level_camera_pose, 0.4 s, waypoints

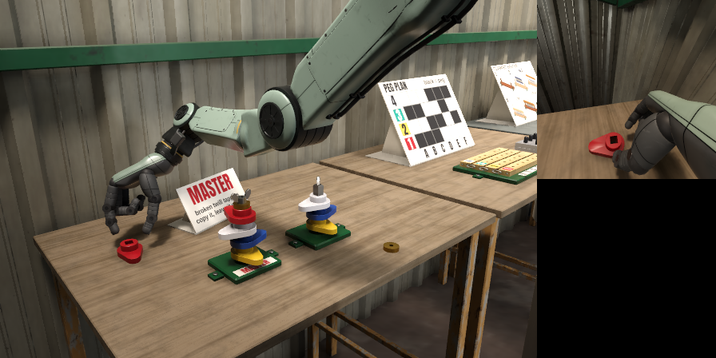R -302 376 858, -3 91 -42, -100 -3 2, 30, tips 19 22 148, 19 90 150, 8 52 89, -13 49 79. Base. Camera 427, -1 31 95, 100 3 0
R425594465497591458400497502030t500500500i500500500m500500500r500500500 B500500500

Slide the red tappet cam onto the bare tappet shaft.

R425600460497591458400498502024t500503500i500497500m499500500r500500501
